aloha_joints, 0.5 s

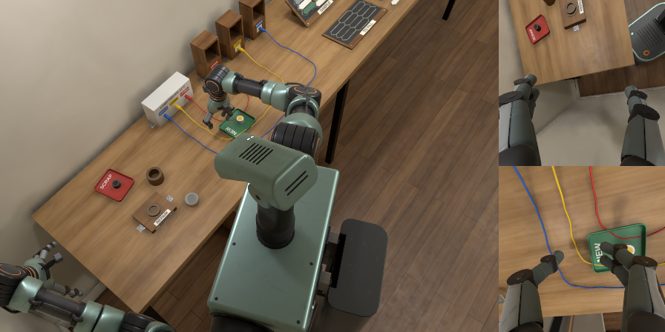R joints 0 56 75 58 -74 108, 428 -600 81, 12 -1 -99, -51 -86 -6, 54, tips 0 -36 146, 12 34 147, -12 35 147. L joints 44 -5 74 24 -112 -26, 615 98 253, 3 -43 -90, -76 57 -30, 126, tips 0 75 145, 12 -74 147, -12 -74 147. Torso joints 867. Base. Camera -25 295 1368, 19 -49 -85, -96 -28 -5
[0.760, -0.085, 1.292, 0.417, -1.960, -0.458, 1.00, 0.000, 0.075, 0.145, 0.012, -0.074, 0.147, -0.012, -0.074, 0.147, -0.004, 0.982, 1.308, 1.019, -1.295, 1.890, 0.43, 0.000, -0.036, 0.146, 0.012, 0.034, 0.147, -0.012, 0.035, 0.147, 0.867, 0.000, 0.000, 0.000]

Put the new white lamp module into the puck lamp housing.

[0.760, -0.084, 1.290, 0.418, -1.959, -0.459, 1.00, 0.000, 0.075, 0.145, 0.012, -0.074, 0.147, -0.012, -0.074, 0.147, 0.007, 1.028, 1.083, 1.081, -1.322, 1.805, 0.43, 0.000, -0.036, 0.146, 0.012, 0.035, 0.147, -0.012, 0.035, 0.147, 0.867, 0.000, 0.000, 0.000]
